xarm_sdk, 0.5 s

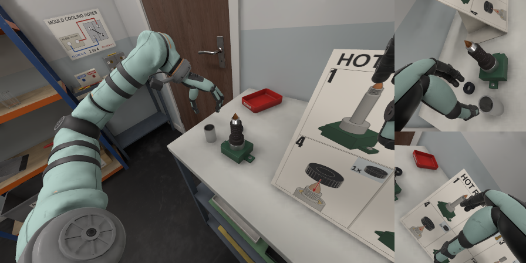R 405 18 283, 0 0 -100, 100 0 0, 81, tips 13 -10 103, 18 89 104, 3 90 105. L 508 317 131, 0 1 -100, -57 82 1, 48, tips 13 -9 104, 18 -70 105, 3 -70 105. Base. Head 41 27. Camera 225 61 374, 50 58 -64, 62 -76 -20
right.set_servo_cartesian([404.6, 17.9, 283.2, -179.9, 0.1, 90.0])
right.set_gripper_position(850)
right.move_thumb(12.6, -10.3, 103.3)
right.move_index(17.8, 89.0, 104.3)
right.move_middle(3.4, 89.6, 105.3)
left.set_servo_cartesian([508.3, 316.5, 130.6, 179.7, 0.2, -145.0])
left.set_gripper_position(506)
left.move_thumb(12.8, -9.0, 104.4)
left.move_index(18.0, -69.6, 105.5)
left.move_middle(3.1, -69.5, 105.1)
base.move(0.0, 0.0, 0.0)
head.move(40.5, 27.1)

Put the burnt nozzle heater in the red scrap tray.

right.set_servo_cartesian([405.1, 17.6, 283.0, -179.8, 0.1, 90.0])
left.set_servo_cartesian([501.9, 231.9, 170.5, 179.7, 0.1, -145.0])
left.set_gripper_position(509)
left.move_thumb(12.9, -9.5, 104.4)
left.move_index(17.9, -69.6, 105.5)
left.move_middle(3.2, -69.6, 105.1)
base.move(0.2, 0.1, 0.0)
